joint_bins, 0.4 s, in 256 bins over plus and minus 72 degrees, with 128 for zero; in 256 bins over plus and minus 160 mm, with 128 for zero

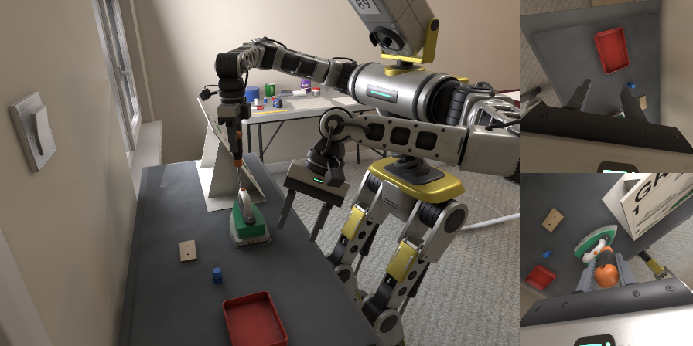R joints 110 25 -102 80 -71 90 92, 498 -111 244, -1 0 -100, -62 -78 0, 33. L joints 93 55 -88 109 73 -80 -71, 507 240 191, 41 2 -91, 74 -59 32, 54. Torso joints 401. Base. Camera 783 717 574, -35 -83 -43, -91 41 -4

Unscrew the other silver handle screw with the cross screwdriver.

125 128 133 128 124 131 45 1 128 128 128 128 128 128 128 125 127 128 128 128
